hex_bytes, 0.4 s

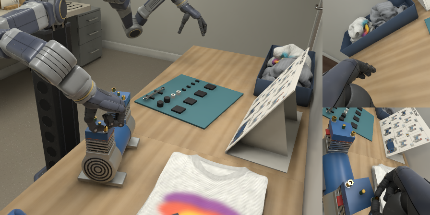R -114 448 674, 0 100 0, 81 0 59, 0, tips 18 36 106, 18 56 108, 7 43 70, -10 40 64, -22 40 57. L 170 451 1583, 0 100 0, -99 0 15, 96, tips 15 12 123, 21 -106 124, 4 -106 125, -13 -107 122, -28 -104 102. Base. Camera 1425, 2 49 87, 100 -5 0

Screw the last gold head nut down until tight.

800800800800800800F2C7BC79082481A87C825800800800800800800800800800800800800800800800000800800800800800800800800800800800800800800800800800800
